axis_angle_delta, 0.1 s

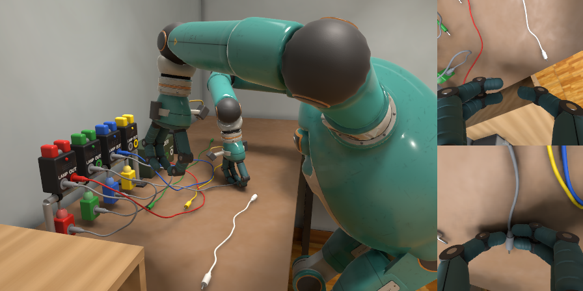R 335 -51 0, -12 -7 -99, 55 -83 -1, 9, tips 0 -14 129, 12 11 129, -12 12 131. L 448 329 181, 12 10 -99, -73 69 -2, 19, tips 0 19 130, 12 -18 131, -12 -18 131. Base. Camera 278 916 414, 11 -95 -29, -99 -12 0

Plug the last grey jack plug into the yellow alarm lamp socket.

right position: -0.1 0.1 -0.2; rotation: -0.02 0.95 0.31 0.4; gripper: 0.8; thumb: 0.0 0.0 0.0; index: 0.0 -0.3 0.1; middle: 0.0 0.0 0.0
left position: 0.0 0.0 0.0; thumb: 0.0 0.0 0.0; index: 0.0 0.0 0.0; middle: 0.0 0.0 0.0
